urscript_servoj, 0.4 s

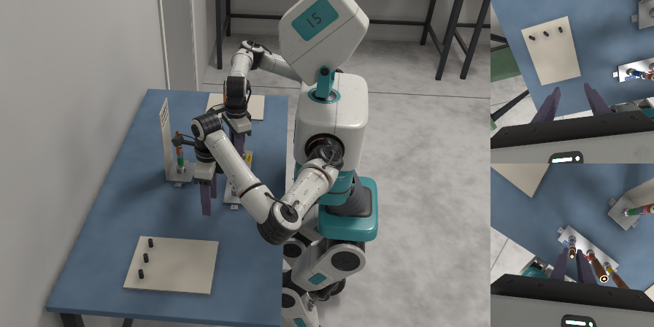R joints 109 -5 -81 88 -71 97 -119, 328 104 1014, 0 0 -100, 57 -82 0, 22. L joints 114 75 -83 113 -71 115 -138, 352 368 1047, 0 0 -100, 0 -100 0, 61. Torso joints 304. Base. Camera 78 1370 2008, 13 -77 -62, -98 -18 1
servoj([1.8943, -0.0896, -1.4196, 1.5389, -1.2462, 1.6954, -2.0700]) # right
rq_move(212) # right
servoj([1.9965, 1.3070, -1.4489, 1.9668, -1.2427, 2.0096, -2.4029]) # left
rq_move(134) # left
set_torso([0.304])
set_base([0.000, 0.000, 0.0000])

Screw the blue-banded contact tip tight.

servoj([1.8419, -0.0994, -1.3681, 1.5418, -1.3020, 1.7478, -2.6745]) # right
rq_move(255) # right
set_base([0.000, 0.000, -0.0004])
